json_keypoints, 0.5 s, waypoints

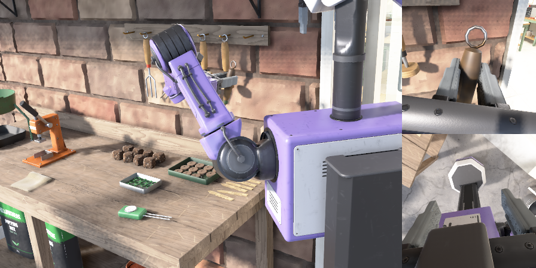R 415 -89 595, 0 0 -100, 0 -100 0, 94. L 592 148 430, 49 -87 -4, -86 -47 -19, 29. Camera -827 431 770, 93 -11 -34, -14 -99 -7
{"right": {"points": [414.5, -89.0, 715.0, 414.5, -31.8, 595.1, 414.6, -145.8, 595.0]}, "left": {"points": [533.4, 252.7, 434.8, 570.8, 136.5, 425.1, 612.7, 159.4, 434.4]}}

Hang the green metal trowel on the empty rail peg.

{"right": {"points": [414.3, -89.0, 715.2, 414.4, -31.9, 595.2, 414.5, -145.9, 595.1]}, "left": {"points": [542.5, 206.4, 495.0, 614.8, 112.9, 518.1, 629.6, 126.5, 518.2]}}
